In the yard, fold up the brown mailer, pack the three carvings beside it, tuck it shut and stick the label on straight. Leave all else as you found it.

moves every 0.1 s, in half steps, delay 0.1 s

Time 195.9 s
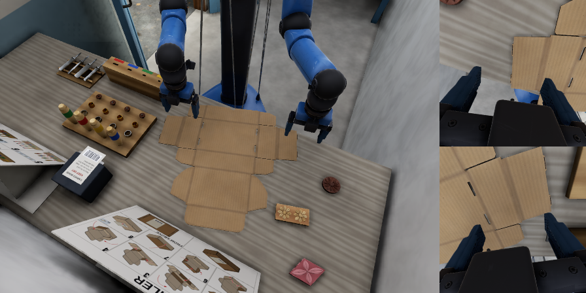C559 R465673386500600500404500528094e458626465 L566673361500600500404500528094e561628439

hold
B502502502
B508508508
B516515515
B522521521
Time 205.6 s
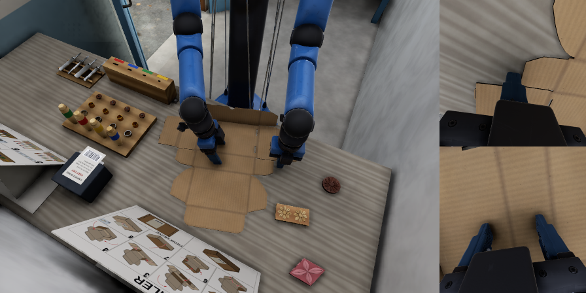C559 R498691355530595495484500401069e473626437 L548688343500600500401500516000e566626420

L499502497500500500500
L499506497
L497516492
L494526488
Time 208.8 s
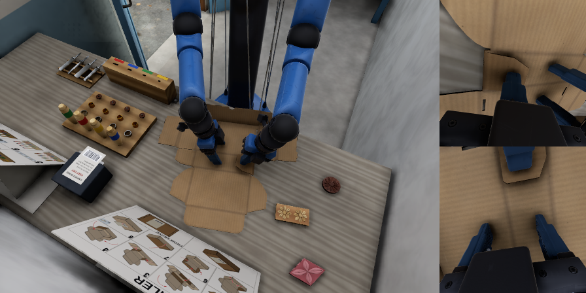C559 R498691355530595495484500401069e473626437 L517690347459591507410459515000e563625418

L519472493498500490500
L537448491498500481500
L562446486498500477500
R500514500 L581458483498500472500
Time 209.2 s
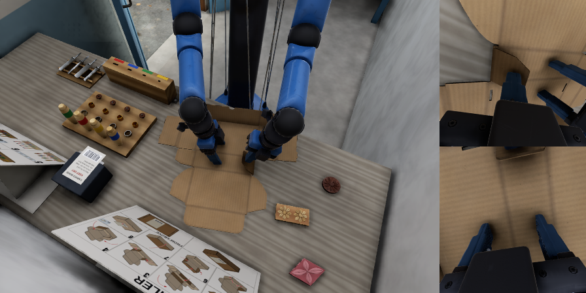C559 R498691355530595495484500401069e473626437 L523682345467594505407466515000e564625419

R500498500 L576456485496500471500
R498478499502502501460 L554448490496500471540
R481468502505518503460 L517454502499500479540
R460472505511536505460 L483466512498500490540
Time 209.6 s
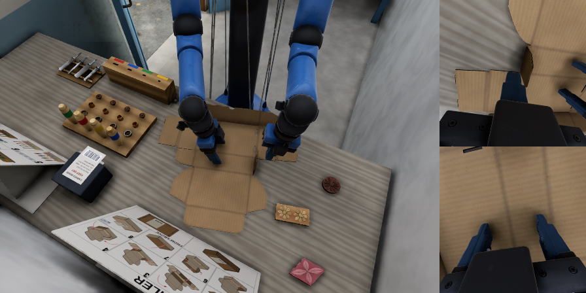C559 R497688355530595496482501402070e473627437 L537672343486599502402486516000e565625419

R443478508514550507460 L462478519498500495540
R435478506515558510460 L451488523501500494540
R429482504517562510460 L447496523501500494540
R428486503517562510465 L447504523500500496529
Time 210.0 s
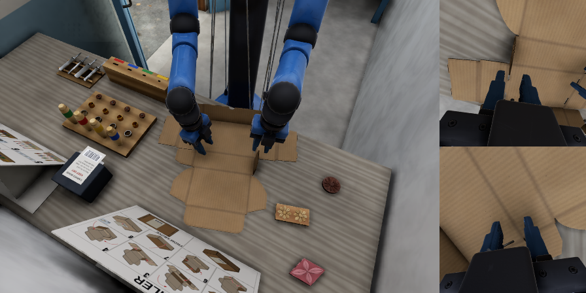C559 R484683357522597496444509417030e470627439 L528668347491600501402491516033e561625420

R428492503515562511500 L449516522500500496500
R428496503512562512500 L455526520498500495500
R427498500510562511500 L465538517498500495500
R427500500510562511500 L476550513500500496500
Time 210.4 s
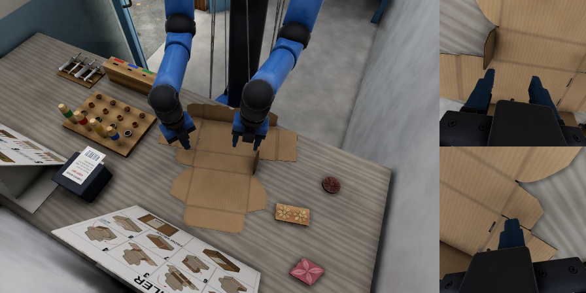C559 R468682357513599498412510454000e467627438 L517672352495600501401495516055e556625422

R436508498507562512500 L485556508500500496500
R449518495505562513500 L489558504500500496500
R474530494504556511500 L495552502499500497500
R498536495502544510500 L499542502497500496500
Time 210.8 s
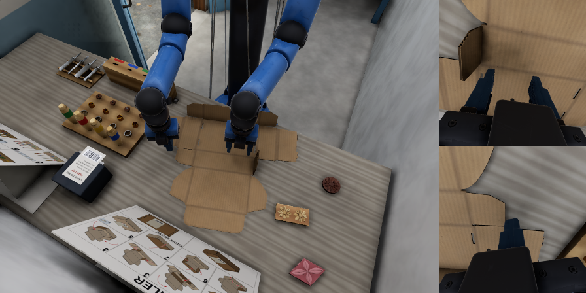C559 R455685357503600499400503500000e464626437 L514684353499600501401498516055e554625423

R508524497502524505500 L501524503
R504508500501508503500
L500498500
hold
